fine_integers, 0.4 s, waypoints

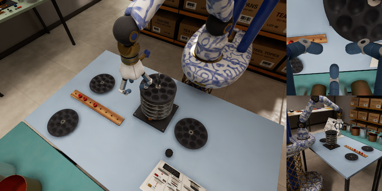R 494 -179 1031, -1 0 -100, 59 81 0, 43, tips 0 -30 133, 26 15 133, -25 15 133. Base. Camera 793 69 1515, -48 -33 -82, -53 85 -3
49390,-17908,103088,-9771,-29758,33,4304,0,-2976,13265,2577,1460,13279,-2521,1468,13264,0,0,0

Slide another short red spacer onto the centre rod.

49445,-17974,103038,-9738,-29759,13,4258,0,-2969,13266,2586,1459,13272,-2495,1435,13253,1908,-8070,29
